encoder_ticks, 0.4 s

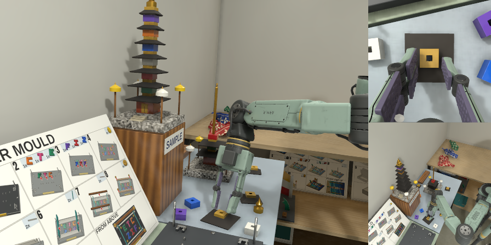R joints -91 98 96 131 107 94 55, 559 263 39, 3 41 -91, 100 -8 0, 34. Torso joints 609. Base. Camera 300 1048 427, 43 -88 -21, -89 -45 5
1007,3164,3140,3537,3271,3118,2674,34,609,0,0,2048

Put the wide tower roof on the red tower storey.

1007,3164,3146,3535,3275,3113,2674,34,608,0,0,2048
